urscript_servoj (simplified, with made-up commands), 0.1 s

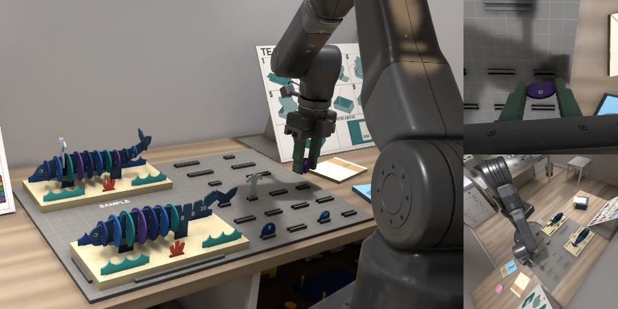R joints 31 52 78 0 50 -29, 498 -344 65, 0 0 -100, -5 -100 0, 37. Torso joints 476. Base. Camera -161 562 487, 65 -67 -35, -69 -72 9
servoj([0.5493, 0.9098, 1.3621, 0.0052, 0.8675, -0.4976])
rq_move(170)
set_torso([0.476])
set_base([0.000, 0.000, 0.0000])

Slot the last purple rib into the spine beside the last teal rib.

servoj([0.5059, 0.8170, 1.4165, 0.0055, 0.9081, -0.6201])
rq_move(184)
set_base([0.000, 0.000, 0.0001])
